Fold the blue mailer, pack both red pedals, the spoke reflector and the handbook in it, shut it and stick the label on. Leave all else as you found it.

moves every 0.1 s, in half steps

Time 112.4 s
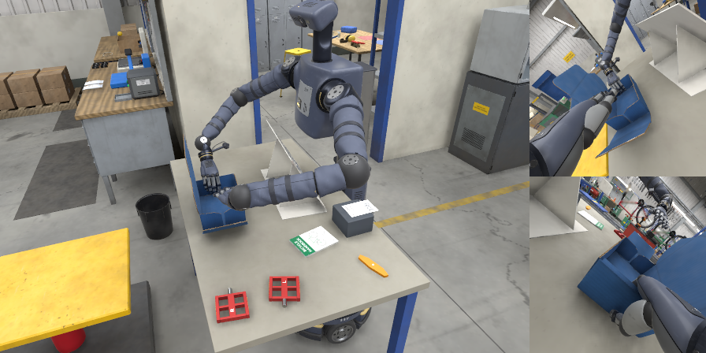C531 R440719593506598481529480407003t516541622i522559625m503558624r488559620l474560609e467644682 L472685499492597523534524409029t555396574i526357597m504347602r482355597l460378585e557626463

hold
R502506499499502513500t501528485i499479490m502489494l498500500
R504512499499506524500t500521490i500483493m502491495r500499500l498501500
R507514500496506531500t500516494i501486495m501492496
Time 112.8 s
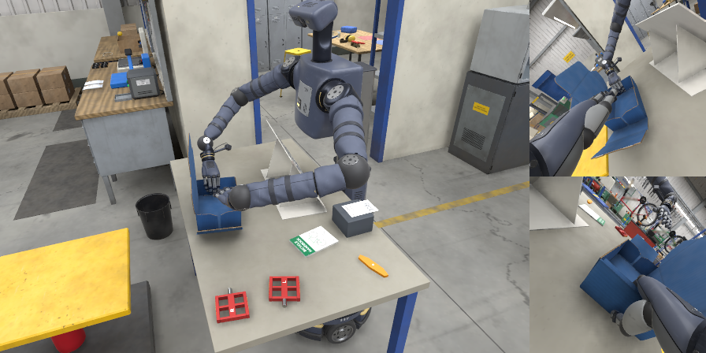C531 R440721592498598481529482406003t515541622i518560625m504558624r488558620l473560609e468644684 L472685499492597523534524409029t555396574i526357597m504347602r482355597l460378585e557626463

R507510500494506535500t500512496i502488496m500493497r499500500l499500500
R508512502494506538500t499510496m500494497
R507518503492504536500t499509497i500487495e508492519
R507522503494504530500t499509497i500489496m501495497e505494511
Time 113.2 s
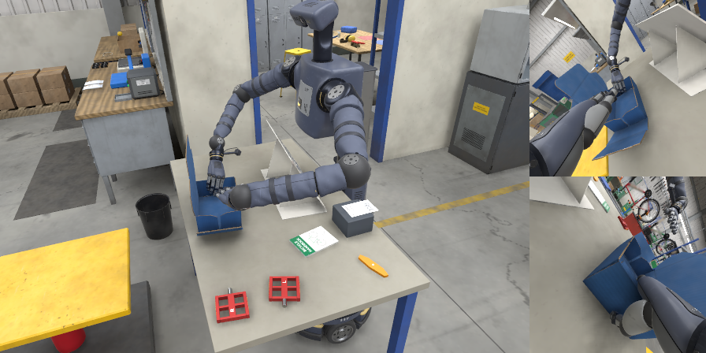C531 R440721592472593477529485405004t515539623i520558625m504558624r487558621l472560609e470642690 L473684499491597523533524409029t555396574i526357597m504347602r482355597l460378585e557626463

R505528504495502525500i500491497m500497498e504502507
R506534506497500517500t501514495i500494498m500499500e506512501
R505540508t501515494i500493498m500498500e508516497
Rt501515495e508518497
